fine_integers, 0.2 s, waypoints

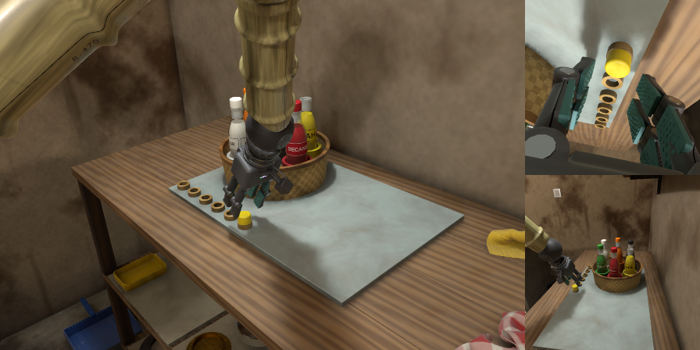R 723 -73 82, 10 49 -87, -98 19 -1, 48. Camera 142 -732 581, 62 64 -45, 69 -72 -6
72311,-7288,8213,-17180,20813,4505,4808

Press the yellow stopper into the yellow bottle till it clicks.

72310,-7221,8031,-17185,20823,4506,4808
